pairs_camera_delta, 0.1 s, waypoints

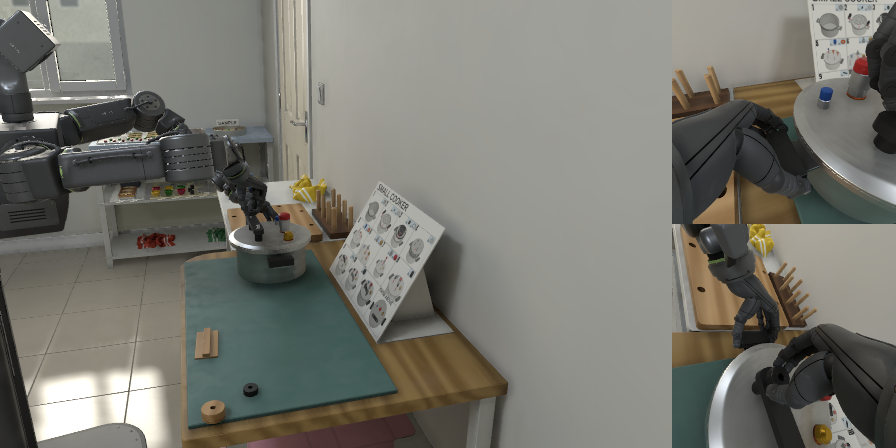R -230 -38 1473, 1 94 33, 57 -27 77, 19, tips 13 23 104, 20 54 105, 5 56 106, -9 36 47, -18 35 43. L -214 9 1584, 18 93 -33, -96 9 -26, 60, tips 13 -3 105, 18 -76 106, 3 -76 105, -11 -76 102, -23 -77 91. Base. Camera 624, 0 -94 -33

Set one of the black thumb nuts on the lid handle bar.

R: position x=+0 y=+7 z=+3 rotation rx=+0.2 ry=-0.5 rz=+0.3 grip=-14 thumb thumb_x=+1 thumb_y=+16 thumb_z=-5 index index_x=-1 index_y=-6 index_z=-2 middle middle_x=+0 middle_y=-8 middle_z=-3 ring ring_x=+0 ring_y=-1 ring_z=+0 little little_x=+1 little_y=-1 little_z=+1 | L: position x=+0 y=+1 z=+0 rotation rx=+0.0 ry=+0.0 rz=+0.0 grip=-14 thumb thumb_x=+0 thumb_y=-6 thumb_z=+0 index index_x=-1 index_y=+3 index_z=+0 middle middle_x=+0 middle_y=+2 middle_z=+0 ring ring_x=+1 ring_y=+0 ring_z=+0 little little_x=+0 little_y=+0 little_z=+0 | base forward=+0 left=+0 turn_left=+0.0
